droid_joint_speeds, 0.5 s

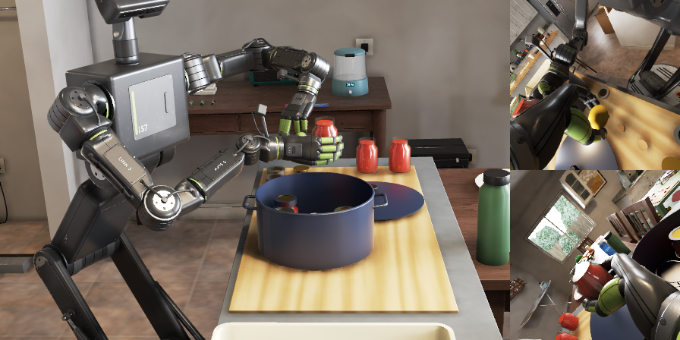R joints 46 -2 -71 94 -17 -41 145, 466 268 1026, 14 99 -8, 99 -14 0, 52, tips 15 13 124, 20 80 125, 4 81 125, -13 83 121, -28 84 109. L joints 109 92 -108 116 124 -76 -68, 315 331 979, 0 -1 -100, -2 100 -1, 48, tips 15 -15 124, 24 -77 126, 7 -78 126, -10 -40 64, -21 -39 58. Torso joints 410. Base. Camera 1488 -1437 1634, -56 76 -33, 81 58 -5

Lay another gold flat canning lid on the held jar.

[0.00, 0.00, 0.00, 0.00, 0.00, 0.00, 0.00, 0.61, 0.000, 0.000, 0.000, 0.000, 0.000, 0.000, 0.000, 0.000, 0.000, 0.000, 0.000, 0.000, 0.000, 0.000, 0.000, 0.20, -0.47, 0.35, -0.23, 0.05, -0.05, 0.82, 0.53, 0.000, 0.000, 0.000, 0.000, 0.000, 0.000, 0.000, 0.000, 0.000, 0.000, 0.000, 0.000, 0.000, 0.000, 0.000, 0.000, 0.000, 0.000, 0.000]
